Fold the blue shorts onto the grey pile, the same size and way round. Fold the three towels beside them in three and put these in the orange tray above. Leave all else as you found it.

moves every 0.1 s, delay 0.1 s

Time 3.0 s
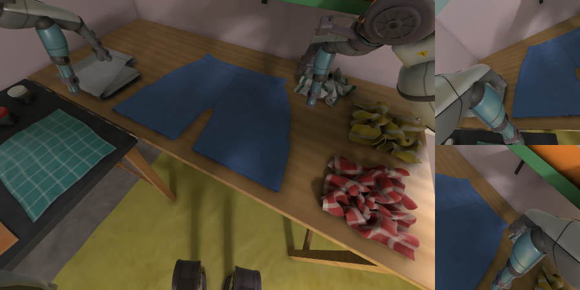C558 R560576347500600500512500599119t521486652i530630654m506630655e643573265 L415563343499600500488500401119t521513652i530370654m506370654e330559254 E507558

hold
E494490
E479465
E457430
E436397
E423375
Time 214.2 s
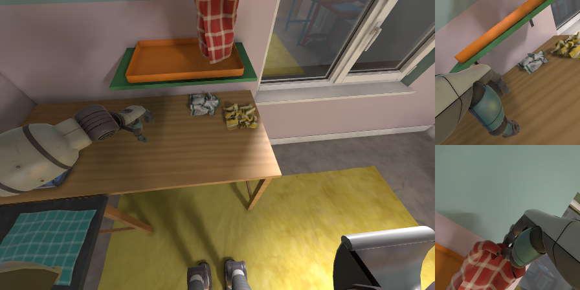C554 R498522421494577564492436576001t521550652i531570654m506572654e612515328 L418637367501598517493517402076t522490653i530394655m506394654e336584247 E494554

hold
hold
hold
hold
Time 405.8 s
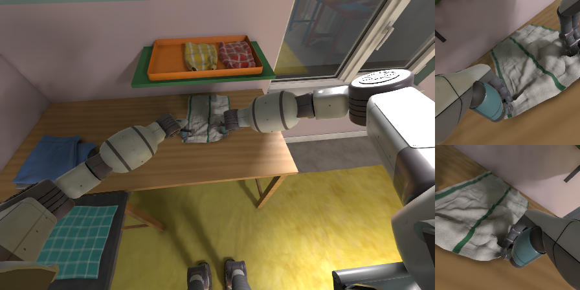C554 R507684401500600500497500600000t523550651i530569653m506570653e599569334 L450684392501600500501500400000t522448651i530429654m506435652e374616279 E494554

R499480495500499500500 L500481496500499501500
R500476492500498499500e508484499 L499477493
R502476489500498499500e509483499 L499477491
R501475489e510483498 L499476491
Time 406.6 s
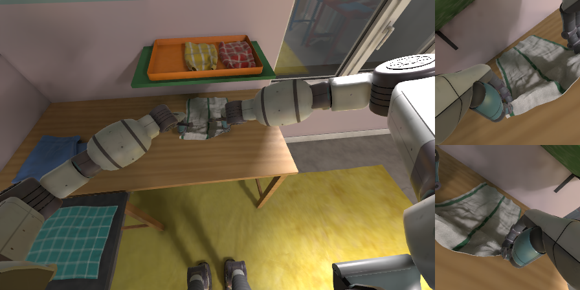C554 R508666394500600501494499600000t523550651i530569653m506570653e607559332 L450666386500600500501500400000t522448651i530429654m506435652e368611278 E494554

R501475485 L500475486
R501475485500498500500 L500475487500500500500
R501475486500498500500e510485496 L500475488501500500500e491490499
R501475487500498500500e509484496 L500475488
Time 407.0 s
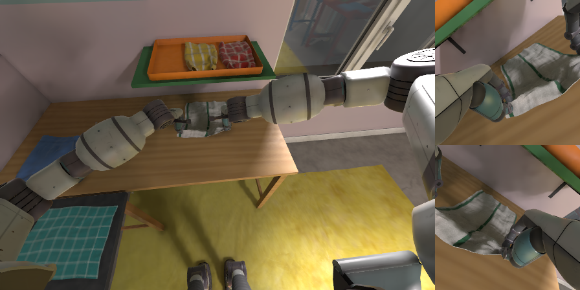C554 R508657389500600502492498600000t523550651i530569653m506570653e612554330 L449657382500600502502502400000t522448651i530429654m506435652e364609276 E494554

R500475487e508485496 L500474488500499500500
R500474488501499500500e509486495 L500474488500499500500
R501474487501498500500 L500474489
R501474488 L500475489501500501500
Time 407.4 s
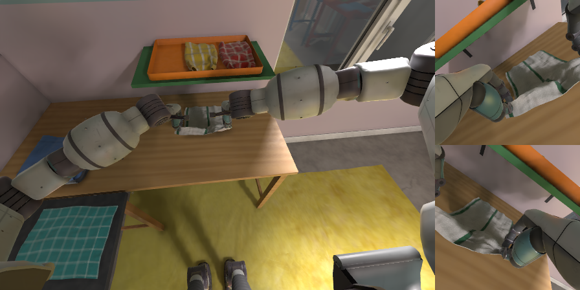C554 R508646384500600503490497599000t523550651i530569653m506570653e616548328 L449646377500600503503503400000t522448651i530429654m506435652e361605276 E494554

R501474488500498500500 L500474489
R500474489e507485496 L500474489500499500500
R500474488501499500500e507484496 L500473489500499500500
R500477489501499500500 L500476490
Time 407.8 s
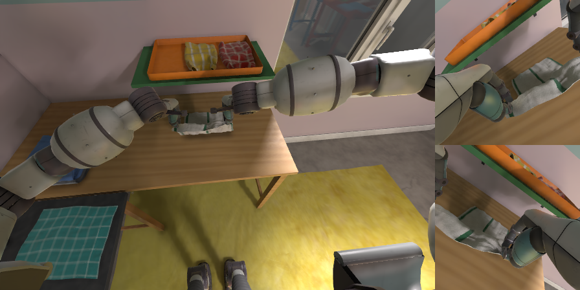C554 R508634378499600505487495599000t523550651i530569653m506570653e619543326 L449634372499600505504505400000t522448651i530429654m506435652e358602276 E494554

R501479491 L500479492501500500500
R501483494500499499500 L501484494
R500489495 L500489495
R499494497 L500494497
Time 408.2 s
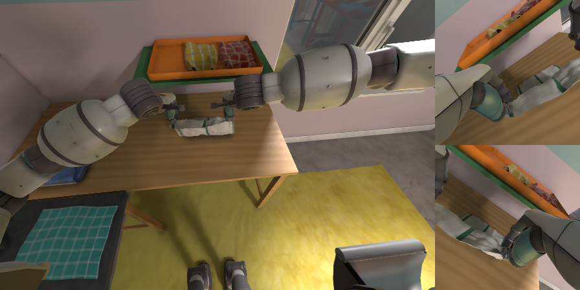C554 R509625375500600507486493599000t523550651i530569653m506570653e622538324 L449625369499600506504506400000t522448651i530429654m506435652e357599276 E494554

hold
hold
hold
hold
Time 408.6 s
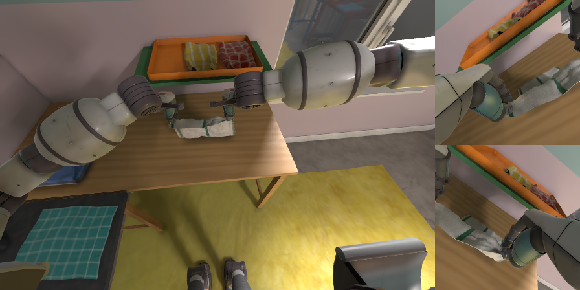C554 R508623374500600506486494599000t523550651i530569653m506570653e622537324 L449623368499600506504506400000t522448651i530429654m506435652e357599276 E494554

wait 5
L500500500
hold
R500498499 L500498499
R500494498 L500494498
R500488495 L499488496
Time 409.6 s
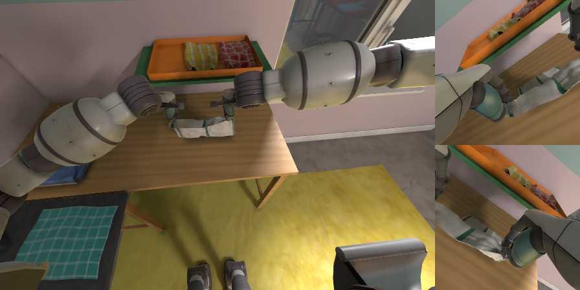C554 R508623373500600506486494599000t523550651i530569653m506570653e622537324 L449623368499600506504506400000t522448651i530429654m506435652e357598276 E494554

R500483493499499501500e503489496 L499482493499500500500e496490503
R499479491e504486496 L499477491e496488504
R499474490499500500500e504484496 L499473489e496487505
R500473488e503485496 L499473488499500500500
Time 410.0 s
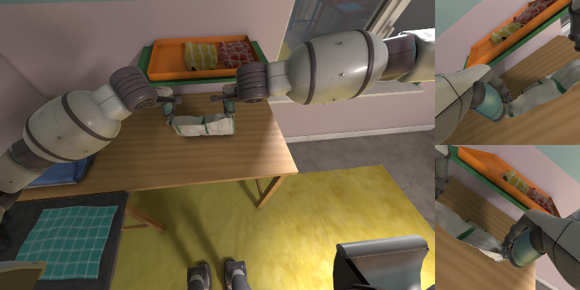C554 R508617371499600506485494599000t523550651i530569653m506570653e623534323 L449617366500600506504506400000t522448651i530429654m506435652e355595277 E494554

R500471488499500500500e504485495 L499471488
R500470489499500500500e504484495 L499470489498500500500
R499471488498499500500e503484495 L500470489
R500471489e504484494 L500470490498500500500
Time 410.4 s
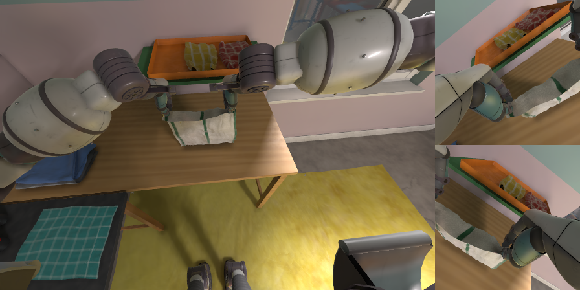C554 R508604366499600505485495599000t523550651i530569653m506570653e625528321 L449604360500600504504504400000t522448651i530429654m506435652e354591279 E494554

R500470489498500500500e503483494 L500470489498500500500
R500472489497500500500 L500471489497500500500
R500471490496500499500 L500470489497500500500
R500470490496500499500 L500470490496500500500
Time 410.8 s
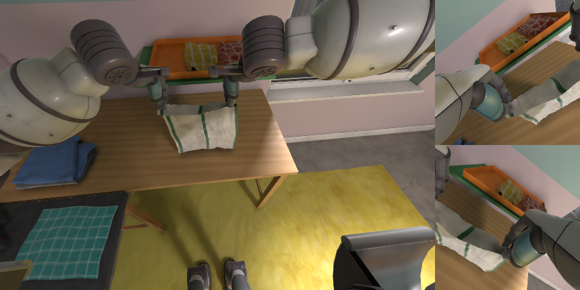C554 R508592361499600502485498599000t523550651i530569653m506570653e626521319 L449592356500600502504502400000t522448651i530429654m506435652e354586283 E494554

R500470489496500499500 L500470490496500500500e498475512
R501472490497500499500 L500472490496500500500e492464509
R501474491497500499500 L500473490497500500500e489460506
R500478492 L501478492e492467505
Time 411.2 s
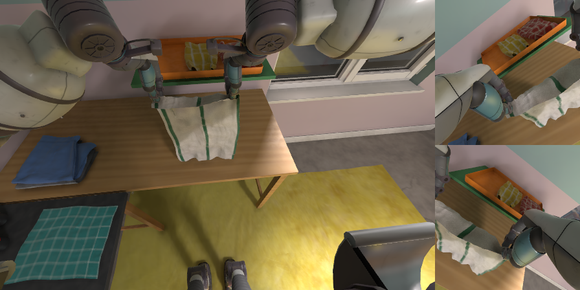C554 R508582358500600498485502599000t523550651i530569653m506570653e627515316 L448582352500600498504498400000t522448651i530429654m506435652e353576287 E494554

R500483494498500500500 L500484494498500499500e494475503
R501489496 L500489497498500500500e496483502
R500495499499500500500 L500494499
hold
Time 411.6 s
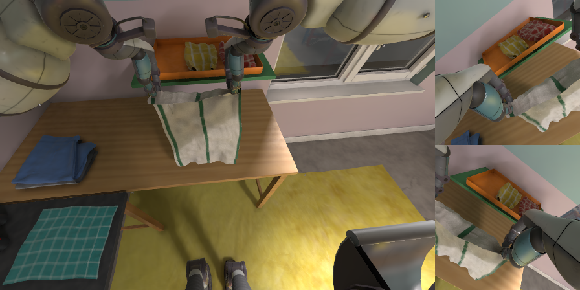C554 R509574355500600495485505599000t523550651i530569653m506570653e627512315 L449574349500600495505495400000t522448651i530429654m506435652e350566289 E494554

hold
R500500500
hold
B495501500
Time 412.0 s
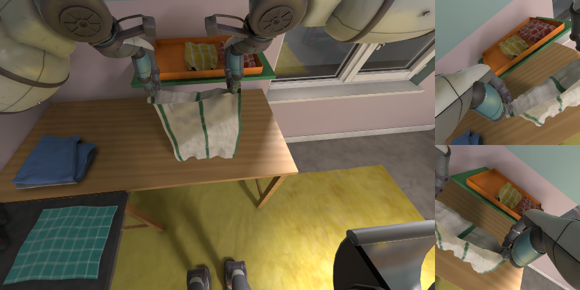C554 R508574355500600495485505599000t523550651i530569653m506570653e627512315 L449574349500600495505495400000t522448651i530429654m506435652e351565289 E494554

B483503500
B467505500
B453508500
B442510500
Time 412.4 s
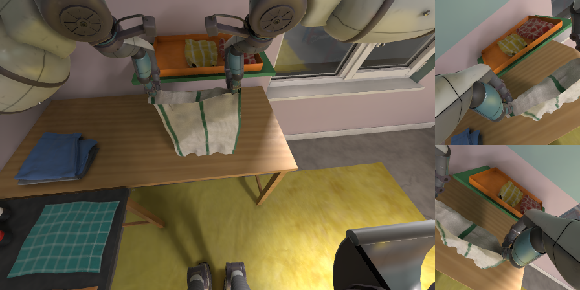C555 R508575354500600494485506599000t523550651i530569653m506570653e627511315 L449575349500600494505494400000t522448651i530429654m506435652e351565289 E494555

B437511500
B438510500
B445509500
B456507500
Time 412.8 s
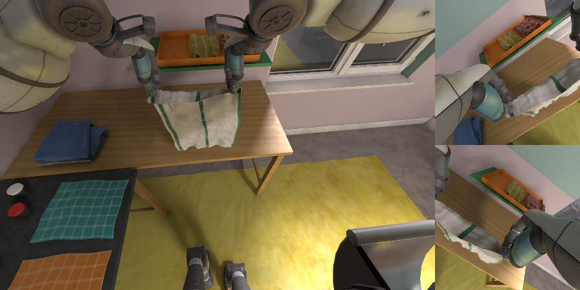C554 R508574355500600495485505599000t523550651i530569653m506570653e627512317 L449574350500600495505495400000t522448651i530429654m506435652e351565291 E494554

B470505500
B486502500
hold
hold
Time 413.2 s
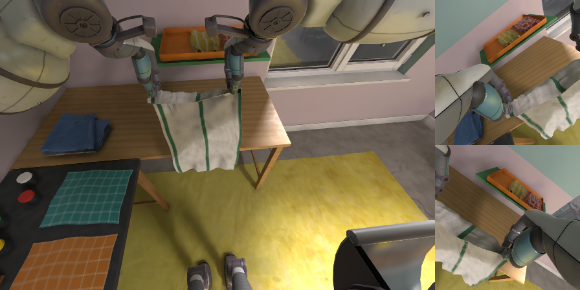C554 R508574355500600496485504599000t523550651i530569653m506570653e627512317 L449574350500600495505495400000t522448651i530429654m506435652e351565291 E494554

hold
hold
hold
hold
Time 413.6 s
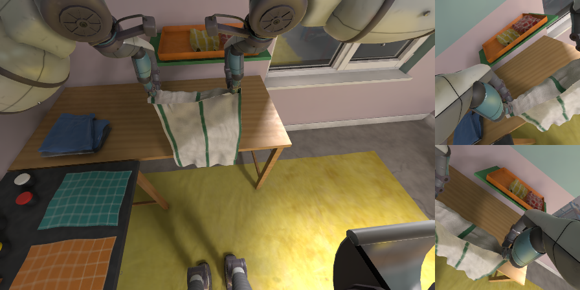C555 R508575355500600495485505599000t523550651i530569653m506570653e627512314 L449574349500600494505494400000t522448651i530429654m506435652e351565288 E494555

hold
hold
hold
hold
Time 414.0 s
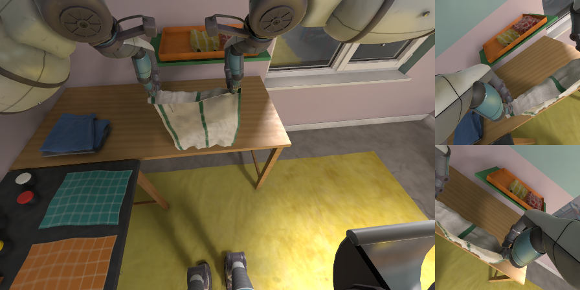C554 R508575355500600495485505599000t523550651i530569653m506570653e627512315 L449574349500600495505495400000t522448651i530429654m506435652e351565289 E494554

hold
hold
hold
hold
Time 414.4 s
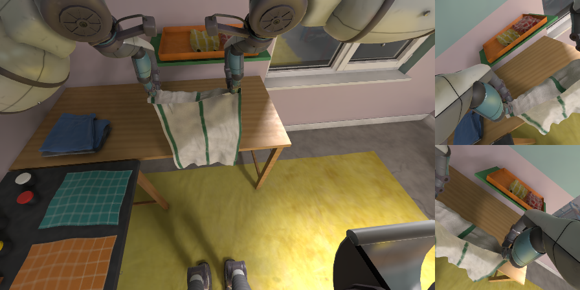C554 R508574355500600495485505599000t523550651i530569653m506570653e627512315 L449574349500600495505495400000t522448651i530429654m506435652e351565289 E494554

hold
hold
hold
hold
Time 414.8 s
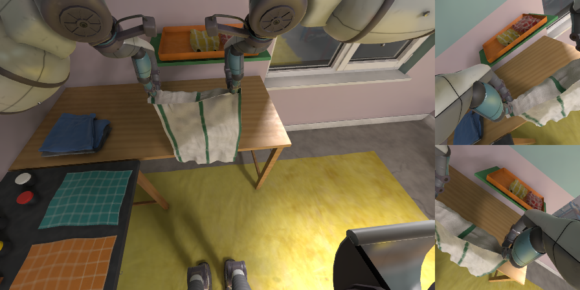C554 R508575355500600495485505599000t523550651i530569653m506570653e627512315 L449574349500600495505495400000t522448651i530429654m506435652e351565289 E494554

hold
hold
hold
hold
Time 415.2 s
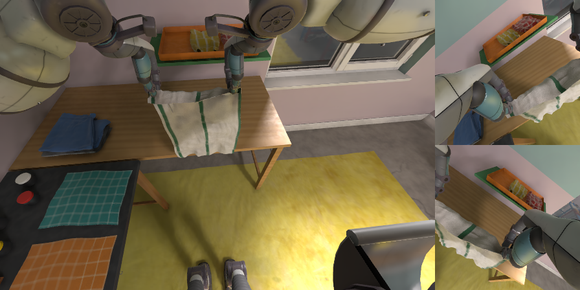C554 R508574355500600495485505599000t523550651i530569653m506570653e627512315 L449574349500600495505495400000t522448651i530429654m506435652e351565289 E494554

hold
hold
hold
hold
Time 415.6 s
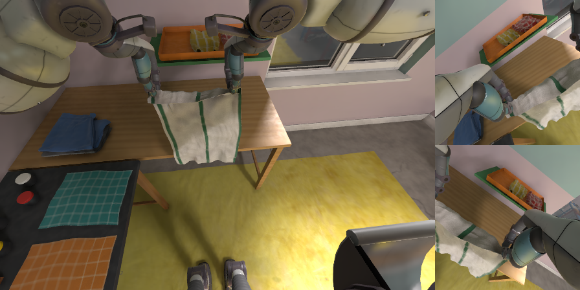C554 R508574355500600495485505599000t523550651i530569653m506570653e627512315 L449574349500600495505495400000t522448651i530429654m506435652e351565289 E494554

hold
hold
hold
hold
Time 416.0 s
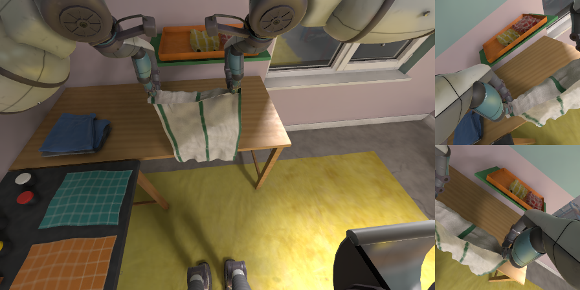C554 R508574355500600495485505599000t523550651i530569653m506570653e627512315 L449574349500600495505495400000t522448651i530429654m506435652e351565289 E494554

hold
hold
hold
hold
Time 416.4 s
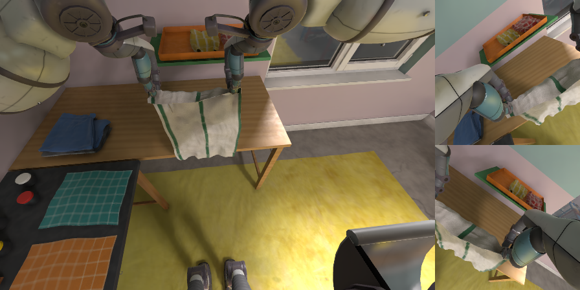C554 R508574355500600495485505599000t523550651i530569653m506570653e627512315 L449574349500600495505495400000t522448651i530429654m506435652e351565289 E494554

hold
hold
hold
hold
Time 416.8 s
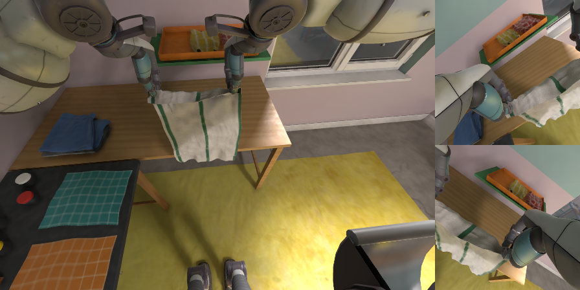C554 R508574355500600495485505599000t523550651i530569653m506570653e627512315 L449574349500600495505495400000t522448651i530429654m506435652e351565289 E494554

hold
hold
hold
hold
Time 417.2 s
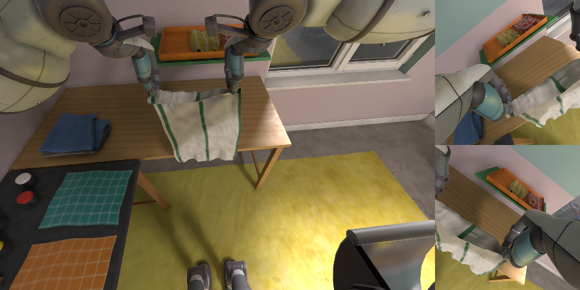C554 R508574355500600495485505599000t523550651i530569653m506570653e627512315 L449574349500600495505495400000t522448651i530429654m506435652e351565289 E494554

hold
hold
R500504498 L500504498
R500509496 L500509496
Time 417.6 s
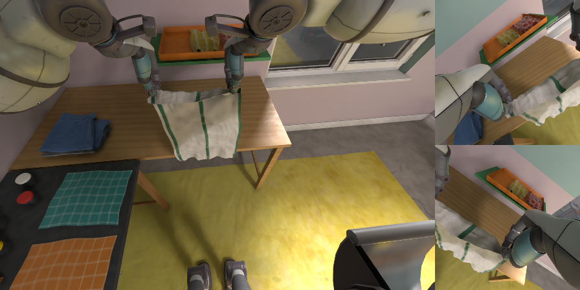C554 R508574355500600495485505599000t523550651i530569653m506570653e627512315 L449574349500600495505495400000t522448651i530429654m506435652e351565289 E494554

R500515494499500500500 L500515493499500500500
R500518493 L500519492
R500522493499500499500 L500523493499500500500
R501526495499500499500 L500526495
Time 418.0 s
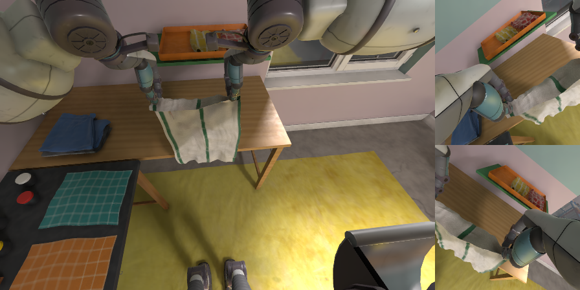C554 R508581352500600494485506599000t523550651i530569653m506570653e627514316 L449581347500600494505494400000t522448651i530429654m506435652e350567287 E494554

R500528497e497510505 L501527497499500499500
R500528498e499510504 L501528498
R500527499e498512504 L500528499
R501528499e499515504 L499529499
